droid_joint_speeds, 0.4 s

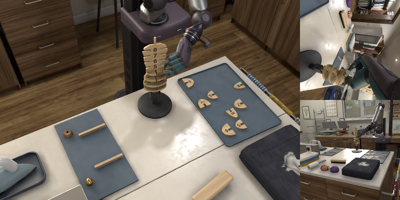R joints -24 17 -27 118 102 -48 -123, 460 -191 1092, -28 -77 -58, 94 -34 0, 10, tips 14 29 124, 16 64 125, 7 44 63, -10 43 56, -22 42 51. Torso joints 714. Base. Camera 1203 -714 1950, -56 34 -75, 51 86 1

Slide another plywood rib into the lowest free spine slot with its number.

[0.00, 0.00, 0.00, 0.00, 0.00, 0.00, 0.00, 0.68, 0.001, -0.051, 0.001, -0.001, 0.052, 0.001, 0.000, -0.001, 0.010, 0.001, -0.001, 0.006, 0.001, -0.005, 0.003, 0.000, 0.000, 0.000, 0.000]
